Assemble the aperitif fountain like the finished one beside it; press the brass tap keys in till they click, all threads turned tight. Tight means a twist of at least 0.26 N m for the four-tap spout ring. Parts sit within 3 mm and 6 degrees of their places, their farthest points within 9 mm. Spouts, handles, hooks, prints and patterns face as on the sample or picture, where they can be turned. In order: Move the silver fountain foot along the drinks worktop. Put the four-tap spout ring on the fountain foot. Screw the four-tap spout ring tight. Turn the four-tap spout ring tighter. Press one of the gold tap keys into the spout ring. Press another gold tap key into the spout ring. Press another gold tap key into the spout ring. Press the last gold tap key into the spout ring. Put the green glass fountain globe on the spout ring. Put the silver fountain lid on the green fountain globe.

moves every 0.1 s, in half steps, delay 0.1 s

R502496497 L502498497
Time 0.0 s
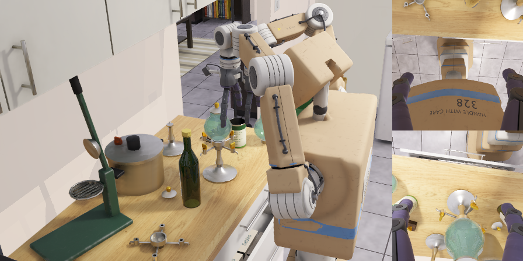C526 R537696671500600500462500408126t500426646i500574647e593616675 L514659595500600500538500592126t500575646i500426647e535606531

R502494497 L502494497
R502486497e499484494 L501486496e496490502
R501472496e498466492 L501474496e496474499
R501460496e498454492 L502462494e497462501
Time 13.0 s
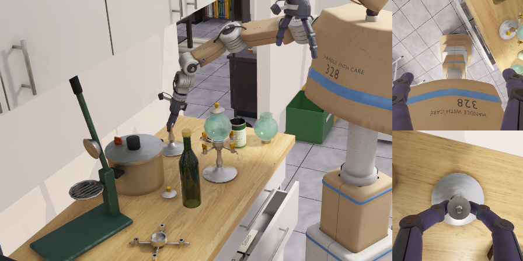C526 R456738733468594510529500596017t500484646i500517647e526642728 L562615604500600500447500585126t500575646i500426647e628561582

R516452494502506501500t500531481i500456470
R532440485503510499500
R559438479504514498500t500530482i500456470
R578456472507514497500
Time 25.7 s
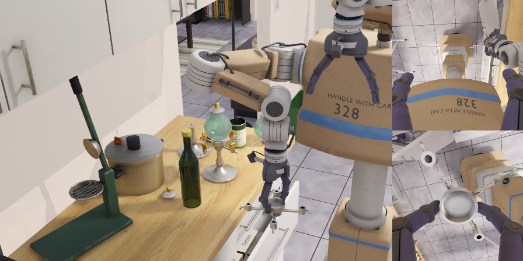C526 R540705540500600500568500573046t500470645i500532646e497611560 L574615519500600500412500547126t500575646i500426647e641562534

B478490478
B469486470
B461482462
B454479455
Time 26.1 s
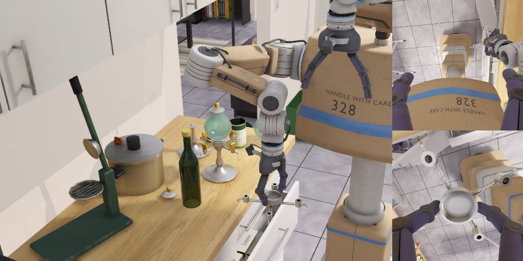C526 R538705556500600500573500568046t500470645i500532646e497611583 L571615533500600500415500553126t500575646i500426647e639562545

B448477449
B445476446
B443475444
B441475442
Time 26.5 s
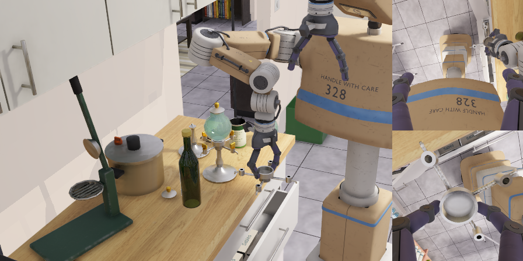C526 R538705592500600500582500557046t500470645i500532646e502611626 L567615565500600500424500565126t500575646i500426647e636562566

B440475442
B441475443
B446476448
R502496497 B451478452
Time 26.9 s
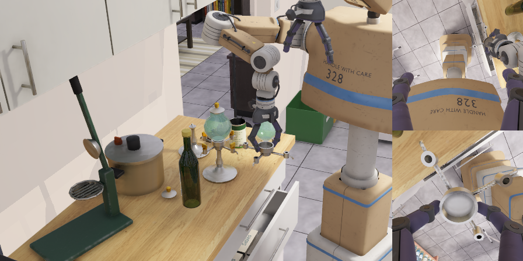C526 R545705631500600500591500542046t500470645i500532646e515611669 L569614600500600500436500577126t500575646i500426647e637562589

B458481458
B465484464
B474488474
B482492483
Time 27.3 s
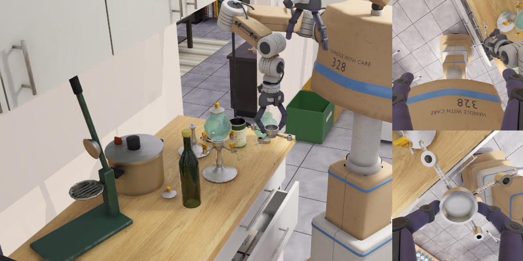C526 R553705657500600500595500531046t500470645i500532646e526611696 L574615623500600500445500584126t500575646i500426647e639562603

B491496492
hold
hold
hold
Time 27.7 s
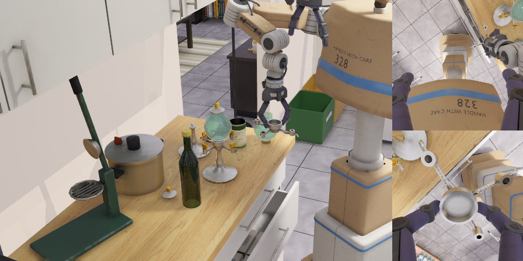C526 R555705662500600500596500529046t500470645i500532646e528611700 L575615627500600500447500585126t500575646i500426647e639562605

hold
hold
hold
hold
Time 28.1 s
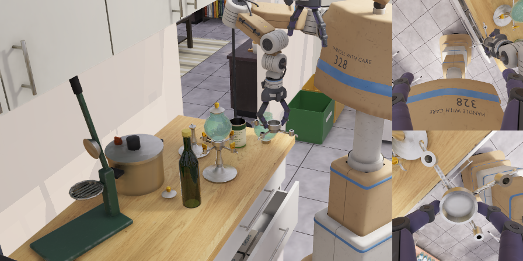C526 R555705662500600500596500529046t500470645i500532646e528611700 L575615627500600500447500585126t500575646i500426647e640562606

hold
R497506534500492500500
R490514573500484500500
R484520600500476500500 L505498503
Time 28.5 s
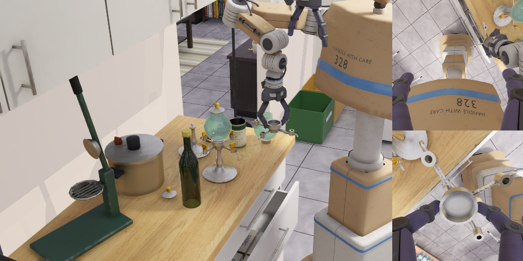C526 R554706666500600500594500533046t500470645i500532646e527613708 L575615626500600500447500585126t500575646i500426647e640562606

R480522607500474500500
R477522612502474501500
R473520609502474501500
R469518604502474501500e547526639
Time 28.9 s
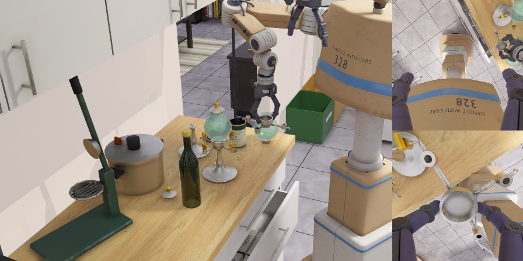C526 R549711689500600500587500549046t500470645i500532646e529619735 L575615628500600500447500585126t500575646i500426647e640562606

R465516604502474501500e563524633
R457514606502472501500e575524626
R449510603502472501500
R438504593502472501500
